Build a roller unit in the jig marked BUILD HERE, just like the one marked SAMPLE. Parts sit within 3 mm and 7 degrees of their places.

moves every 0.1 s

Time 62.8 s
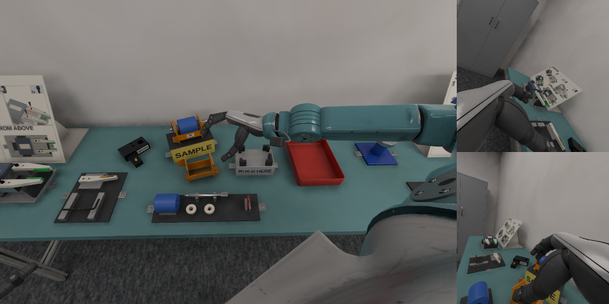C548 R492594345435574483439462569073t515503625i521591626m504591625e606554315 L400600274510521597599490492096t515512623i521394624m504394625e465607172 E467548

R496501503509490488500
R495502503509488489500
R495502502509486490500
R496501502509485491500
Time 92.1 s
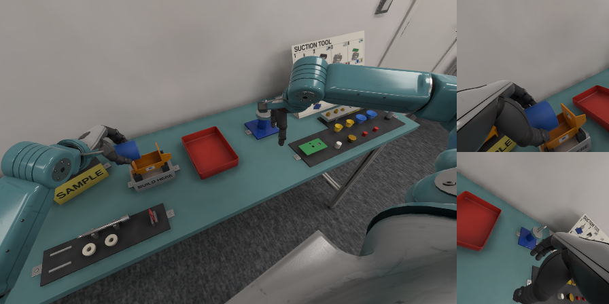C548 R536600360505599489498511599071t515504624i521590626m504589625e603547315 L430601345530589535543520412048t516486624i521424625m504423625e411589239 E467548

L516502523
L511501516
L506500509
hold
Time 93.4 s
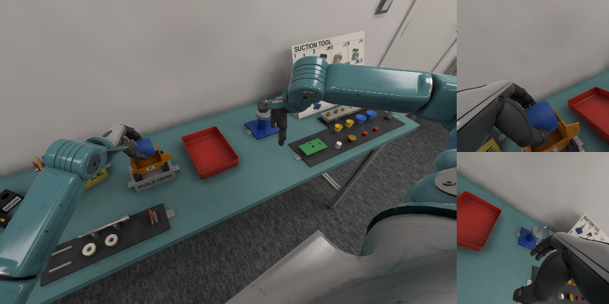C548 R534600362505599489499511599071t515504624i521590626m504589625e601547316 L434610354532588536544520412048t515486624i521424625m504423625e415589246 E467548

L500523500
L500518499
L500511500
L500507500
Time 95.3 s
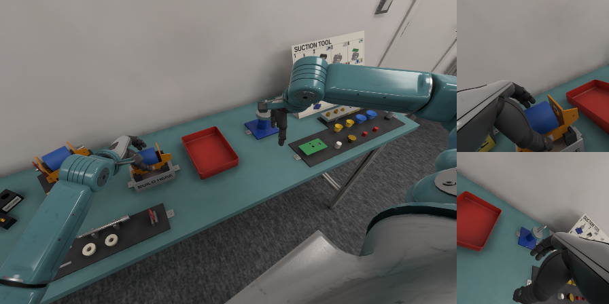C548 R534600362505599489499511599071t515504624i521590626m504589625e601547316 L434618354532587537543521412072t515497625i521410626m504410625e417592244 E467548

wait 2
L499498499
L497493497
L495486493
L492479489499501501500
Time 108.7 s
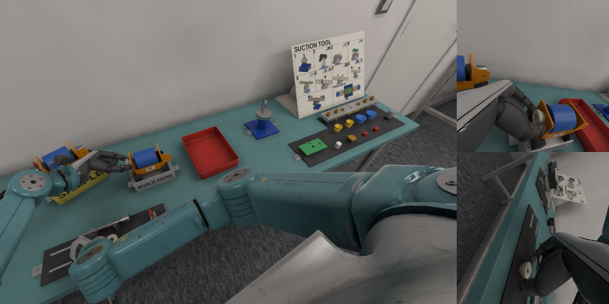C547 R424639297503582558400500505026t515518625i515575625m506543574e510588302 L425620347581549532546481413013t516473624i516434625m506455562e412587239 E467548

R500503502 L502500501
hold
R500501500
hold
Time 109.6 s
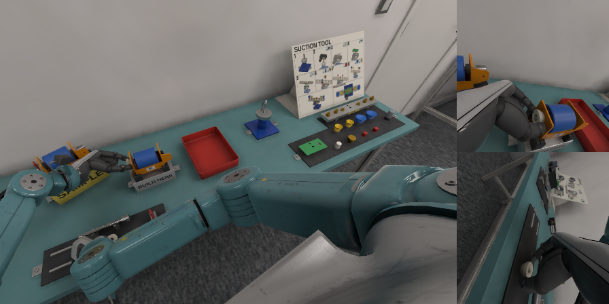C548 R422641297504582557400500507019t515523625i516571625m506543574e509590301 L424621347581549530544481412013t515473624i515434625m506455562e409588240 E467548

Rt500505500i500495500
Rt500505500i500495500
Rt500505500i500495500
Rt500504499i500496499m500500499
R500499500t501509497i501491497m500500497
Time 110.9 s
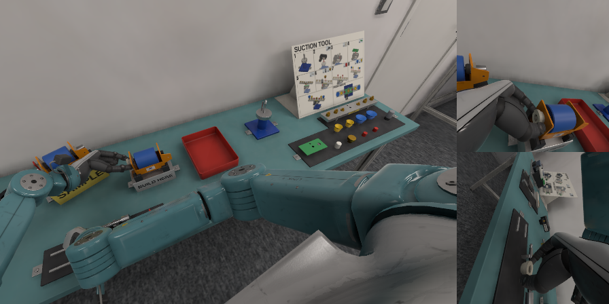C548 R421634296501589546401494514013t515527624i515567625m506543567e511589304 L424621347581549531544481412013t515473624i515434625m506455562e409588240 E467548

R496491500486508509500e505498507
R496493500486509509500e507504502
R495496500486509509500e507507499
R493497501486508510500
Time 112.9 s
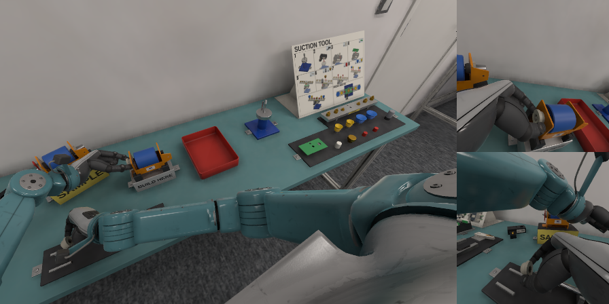C548 R399631296440574469445489583014t515527624i515567625m506544565e514597298 L421619349582549530543481412013t515473624i515434625m506455562e406586242 E467548

R493511506487508509500e498502494
R495512507489506507500e497502495
R496512507492505505500e497501496
R498509505496503503500e497500498
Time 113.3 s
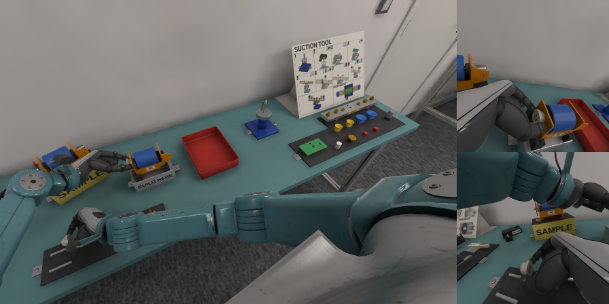C548 R395636299428559464455499589014t515527624i515567625m506544565e513597296 L421619349582549530543481412013t515473624i515434625m506455562e406586242 E467548

R500507503498501502500e498499500
hold
hold
hold
R501500501
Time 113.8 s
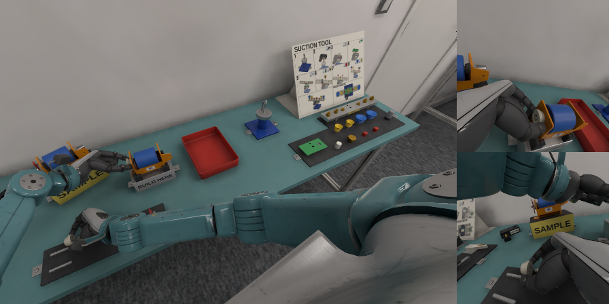C548 R395637299426557464456500590014t515527624i515567625m506544565e513597296 L421619349582549530543481412013t515473624i515434625m506455562e406586242 E467548

R502500502500501500500e502499504
R505499502e504498507
R506499503e506499508
R508500504e507500506
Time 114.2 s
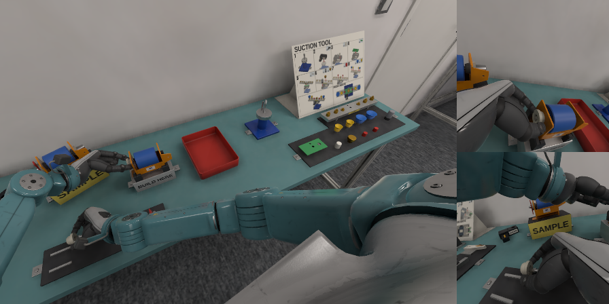C548 R397637300426557465457500590014t515527624i515567625m506544565e514597298 L421619349582549530543481412013t515473624i515434625m506455562e406586242 E467548

R508500503e508501505 Lt504488497i501512497
R509500503e509501505
R509501504
R509500505
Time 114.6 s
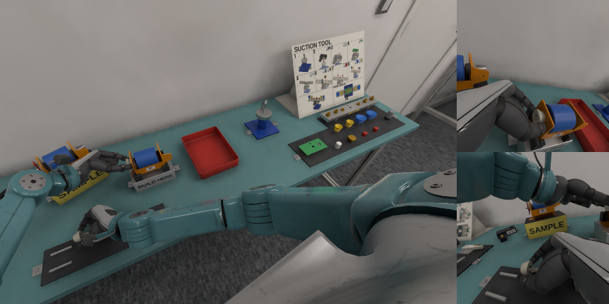C548 R404639299426557464456500590014t515527624i515567625m506544565e521599299 L424621347582549530544481412013t516473624i515434625m506455562e410588240 E467548

R509500505
R508500504
R508500504
R506500503
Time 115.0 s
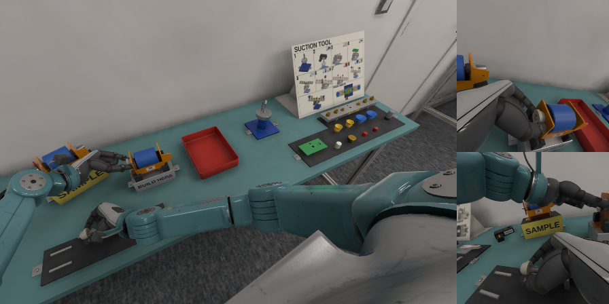C548 R407639301426557464456500590014t515527624i515567625m506544565e525600301 L424621347582549530544481412013t516473624i515434625m506455562e410588240 E467548

R504500502
hold
hold
hold
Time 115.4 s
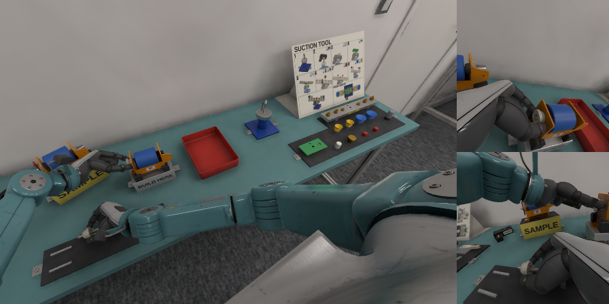C548 R408640302426557464456500590014t515527624i515567625m506544565e526600301 L424621347582549530544481412013t516473624i515434625m506455562e410588240 E467548

Rt500503500i501497500
Rt501500500i500499500
Rt500499500i500501500
Rt500498500i500502500
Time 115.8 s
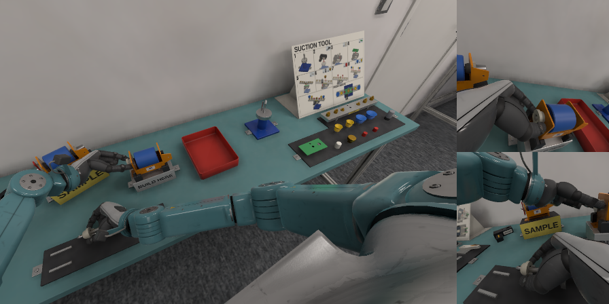C548 R408640302426557464456500590016t515525625i515569625m506544565e526600301 L424621347582549530544481412013t516473624i515434625m506455562e410588240 E467548

Rt500498500i500502500 Lt502488497
Rt500498500i500502500
Rt500497500m500500503
Rm500499505
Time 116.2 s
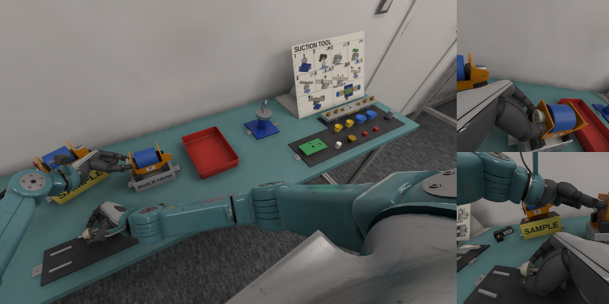C548 R408639302426557464456500590020t515523625i515571625m506544567e526600301 L424621347582549530544481412013t516473624i515434625m506455562e410588240 E467548

Rm500500506
Rm500500505
Rm500500502
Rm500500502
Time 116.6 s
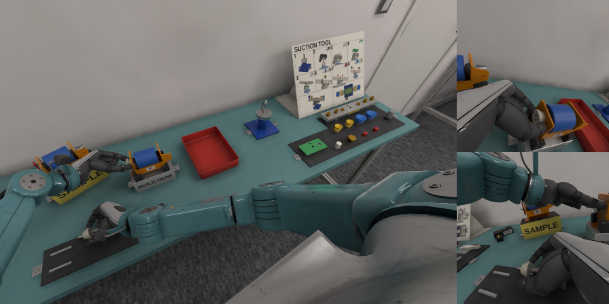C548 R408639302426557464456500590020t515522625i515571625m506543572e526600301 L424621347582549530544481412013t516473624i515434625m506455562e410588240 E467548

R501500502499500499500m500500503
R503499503498500496500
R505498504497500492500
R507497505496500489500
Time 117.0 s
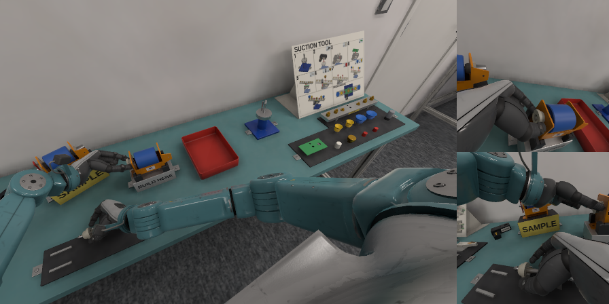C548 R410639303431562462457506590020t515522625i515571625m506543575e525597305 L424621347582549530544481412013t516473624i515434625m506455562e410588240 E467548

R508497506495501487500
R509497506494501485500
R509497506494500485500e491477519
R510499507494500485500
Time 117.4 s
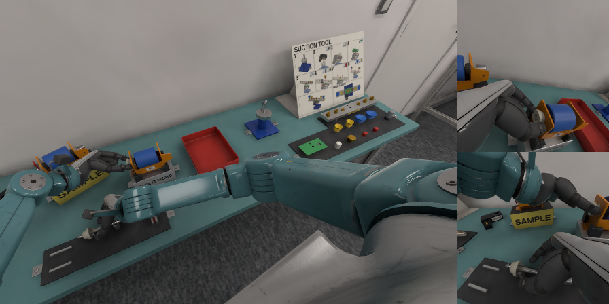C548 R414638305445571457461523589020t515522625i515571625m506543575e523589312 L424621347582549530544481412013t516473624i515434625m506455562e410588240 E467548

R509500508494500485500
R508500507495500486500
R506500505496500489500
R505501503497500492500
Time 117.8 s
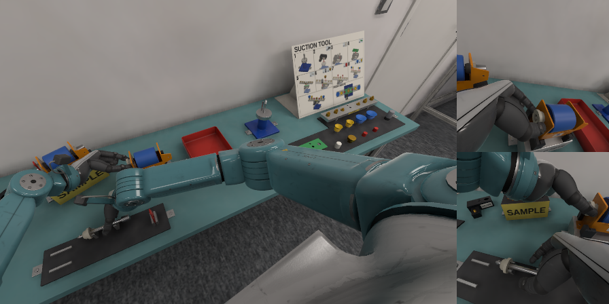C548 R418639307458577452466536587020t515522625i515571625m506543575e519583316 L424621347582549530544481412013t516473624i515434625m506455562e410588240 E467548

hold
R501500500499499498500
hold
R500500501500500500500 Lt501488497
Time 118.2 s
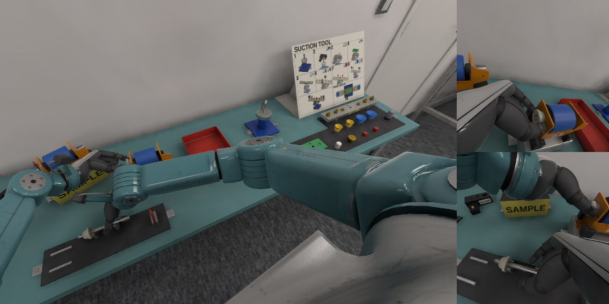C548 R418639307461578451467538586020t515522625i515571625m506543575e518582316 L424621347582549530544481412013t516473624i515434625m506455562e410588240 E467548

hold
hold
hold
R500501501t500504500i500497500
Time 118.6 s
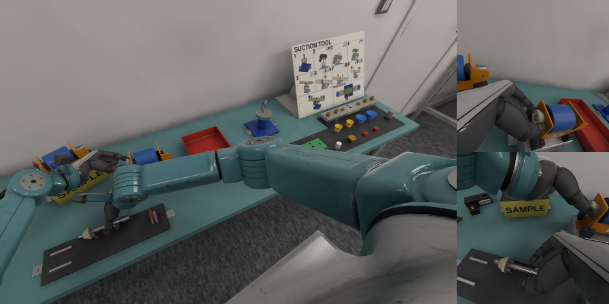C548 R418639308460578451467538587020t515522625i515571625m506543575e518582316 L424621347582549530544481412013t515472624i515434625m506455562e410588240 E467548

R499501501t500506500i500495500
R498500501500499500500i500495500
R498500502t500505500i500495500
R498500502t500505500i500495500
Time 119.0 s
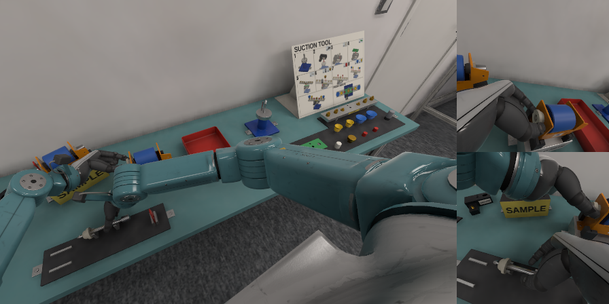C548 R418639308461578451466538586011t515529625i516565626m506543575e518582316 L424621347582549530544481412013t515472624i515434625m506455562e410588240 E467548

Rt500505500i500494500
Rt500505500i500494500
Rt500500499i500494500
Ri500494500
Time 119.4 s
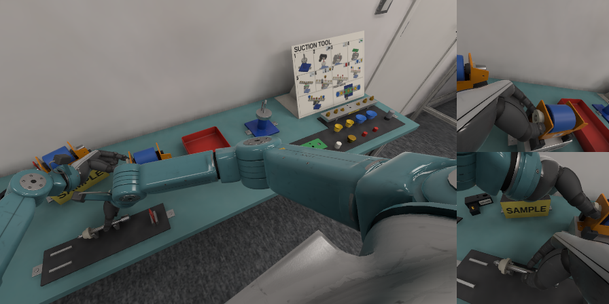C548 R417639308461578451466538586005t515531625i516559626m506543575e517582316 L424621347582549530544481412013t515472624i515434625m506455562e410588240 E467548

Rt500499500i501494500
Ri501494499
Rt501503499i501496498m500500499
Rt501510498i501492497m500500497
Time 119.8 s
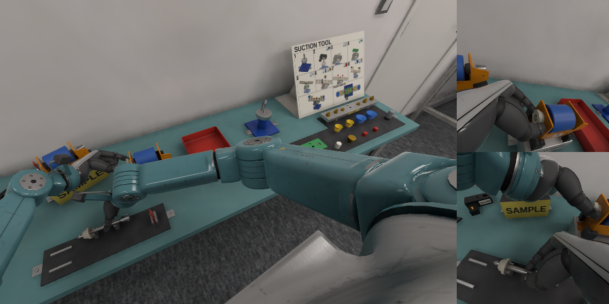C548 R417639308461578451466537586002t515531624i517552625m506543574e517582316 L424621347582549530544481412013t515472624i515434625m506455562e410588240 E467548

Rt501516496i502488495
Rt501517495i502486494m500500497
R500499501m500500497
R500496501i503486494m500500497
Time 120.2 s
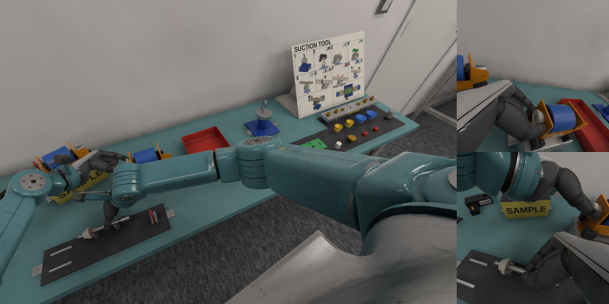C548 R417639308461578451466538586000t515533624i517551625m506544571e517582316 L424621347582549530544481412013t515472624i515434625m506455562e410588240 E467548

R501491501m500500497
R506483504500499502500m500500497
R513479508499499503500t502509497i500493497m500500497
R523477514498500504500i499492497m500500497e529493520
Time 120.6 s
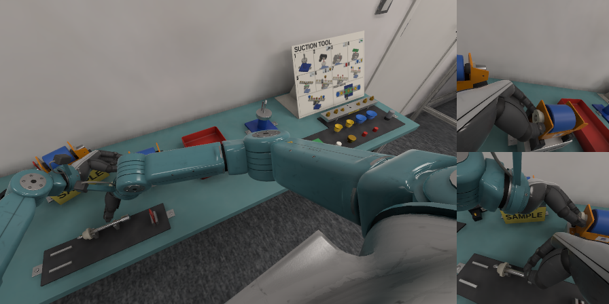C548 R421631311459576450464537586000t514538623i520546623m506544566e521580319 L424621347582549530544481412013t515472624i515434625m506455562e410588240 E467548

R532479520497500504500t501500502i496505502m500500508e538492521
R538484525498500504500t501501502i497504502e544493519
R541488528498500503500t502503501e546492516
R543492530t502506500e545491513
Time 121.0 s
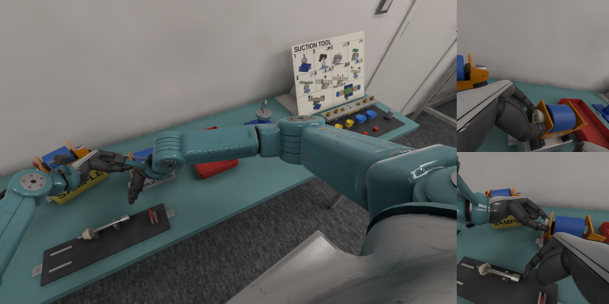C548 R437625322455573448463537585000t514539625i517552626m506544574e539577327 L424621347582549530544481412013t515472624i515434625m506455562e410588240 E467548

R534495524t502507498i501494498m500500499e534492509
R517499511t502510497i502490497m500500497 Lt504488497
Rt501505498i501495498
R499500500m500500497
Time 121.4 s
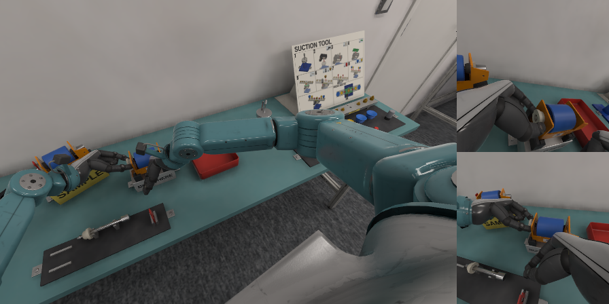C548 R441622328454572448464538585000t514539625i517549625m506544572e546573331 L421619349582549530543481412013t516473624i515434625m506455562e406586242 E467548

R500500500t501502499i500501500 L500500500
Rm500500501
Rt501504499
Rt501505499i500501500
Rm500500501
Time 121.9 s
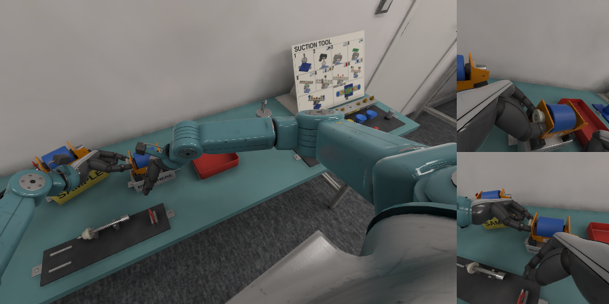C548 R441622328455573448464538585000t514538625i518549625m506544572e545573331 L421619349582549530543481412013t516473624i515434625m506455562e406586242 E467548

Rt501504499
Ri500502500 Lt501488497
Rm500500501
hold
hold
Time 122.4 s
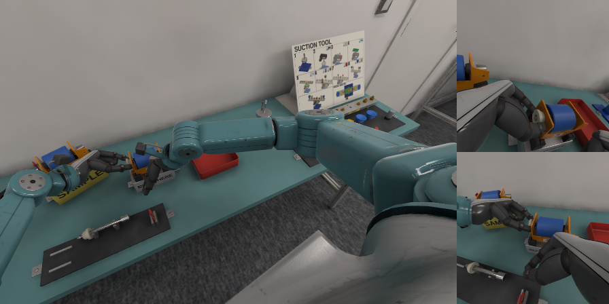C548 R441622328455573448464538585000t514538625i518549625m506544573e545573331 L421619349582549530543481412013t516473624i515434625m506455562e406586242 E467548

Rt501503499
hold
hold
hold
Rt500504499
hold
hold
Rt501503499
Ri500502500
hold
hold
Rm500500499
Rt500504499
hold
hold
Rt501503499
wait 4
Rt500504499m500500499
hold
hold
hold
Rt501503499
hold
hold
Ri500502500
hold
hold
Ri500502500
Ri500502500
Ri500502500m500500499
Ri500502500
Ri500502500
Ri500502500
Ri500502500
Ri500502500
Ri500502500 Lt500488497i502513496
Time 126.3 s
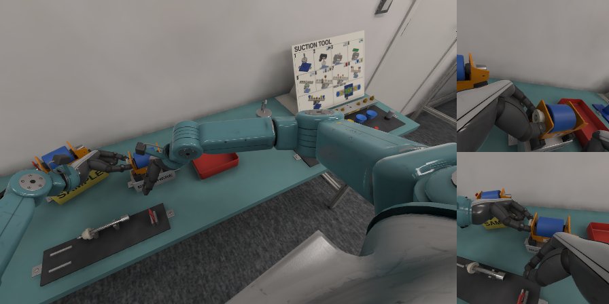C548 R441622328455573448464538585000t514538624i518549625m506544571e545573331 L421619349582549530543481412013t516473624i515434625m506455562e406586242 E467548

Ri500502500
Ri500502500
Ri500502500
hold
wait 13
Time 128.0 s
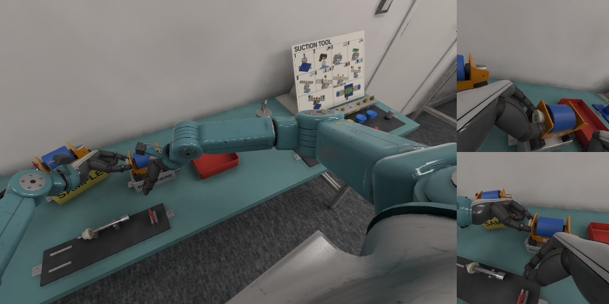C548 R441622328455573448464538585000t514538624i518549625m506544571e545573331 L421619349582549530544481412013t515473624i515434625m506455562e406586242 E467548

hold
hold
Lt502488497i502512497
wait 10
Rt500503498
hold
Ri500502500
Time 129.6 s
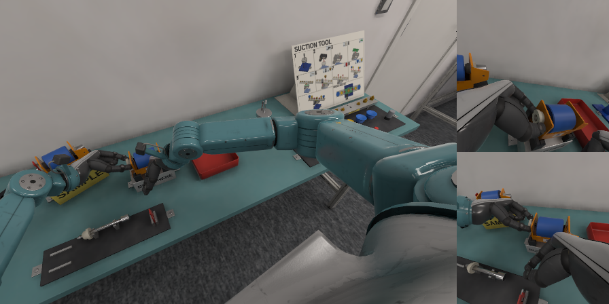C548 R441622328455573448464538585000t514538624i518549625m506544571e545573331 L421619349582549530543481412013t515473624i515434625m506455562e406586242 E467548

R499500500i500502500
R496500497t500496500i499509501m500500501
R491501494501500499500t500486501i499521503m500500503
R484502490501500498500t500481500i498526501m500500503
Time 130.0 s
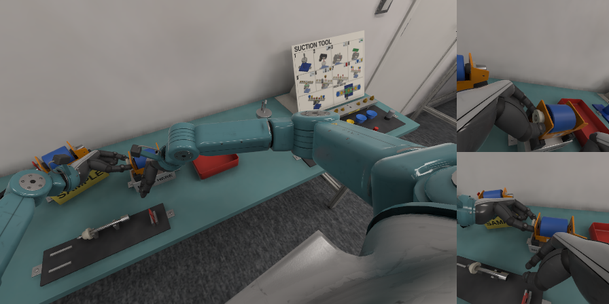C548 R440622324456573448463538585007t514530624i517560628m506543573e545573329 L423619347582549530544481412013t515473624i515434625m506455562e408586240 E467548

R477502487501500498500i498521500
R473503484501500497500t500493500i498512498m500500501
R472503482502500497500t501499500i499502498
R472504482502500497500
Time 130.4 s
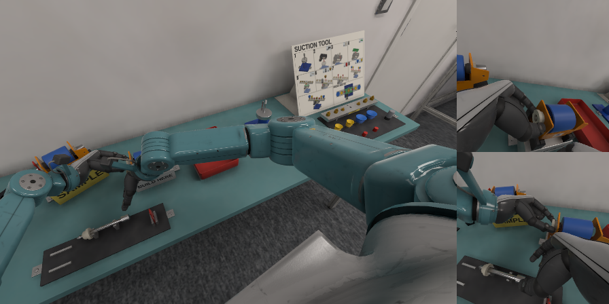C548 R427623319458576450465538586024t514519624i516574626m506543574e531575327 L421619349582549530543481412013t515473624i515434625m506455562e406586242 E467548

R474506484502500497500e469500490
R480510486t500501500i500499500e476500490
R485513488
R490516490
